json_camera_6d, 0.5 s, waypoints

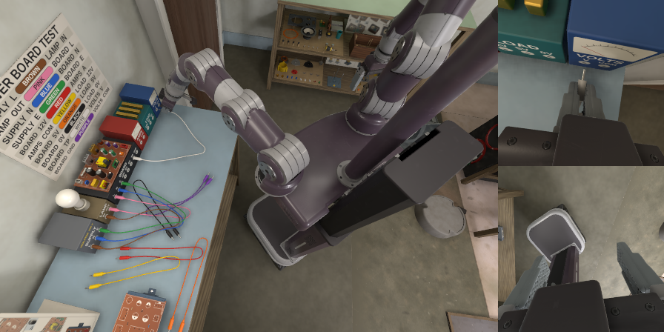R 457 -321 896, -3 44 90, 97 -20 13, 94. L -376 -256 1028, -52 28 81, 20 -88 43, 11. Base. Camera 872, 4 -44 -90
{"right": {"position": [0.457, -0.321, 0.896], "rotation": [-0.242, -0.874, 0.421, 0.970, -0.203, 0.134], "gripper": 0.094}, "left": {"position": [-0.376, -0.256, 1.028], "rotation": [-0.832, -0.383, -0.400, 0.197, -0.880, 0.433], "gripper": 0.011}, "base": [0.000, 0.000, 0.000]}

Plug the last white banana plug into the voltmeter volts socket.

{"right": {"position": [0.457, -0.321, 0.896], "rotation": [-0.242, -0.874, 0.421, 0.970, -0.204, 0.134], "gripper": 0.094}, "left": {"position": [-0.380, -0.256, 1.029], "rotation": [-0.831, -0.384, -0.402, 0.197, -0.880, 0.433], "gripper": 0.000}, "base": [0.000, 0.000, 0.000]}
